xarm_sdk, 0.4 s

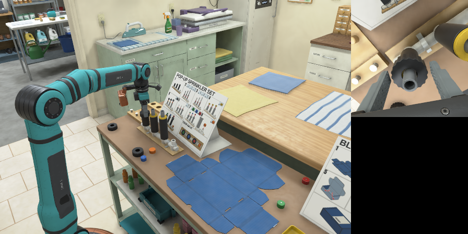R 680 17 114, 0 0 -100, -70 -71 0, 63. Base. Camera -327 -784 793, 74 45 -49, 50 -87 -4
arm.set_servo_cartesian([679.8, 16.6, 113.7, 179.9, 0.0, -44.8])
arm.set_gripper_position(484)
base.move(0.0, 0.0, 0.0)

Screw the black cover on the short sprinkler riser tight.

arm.set_servo_cartesian([679.8, 16.9, 113.5, 180.1, 0.1, -45.2])
arm.set_gripper_position(307)
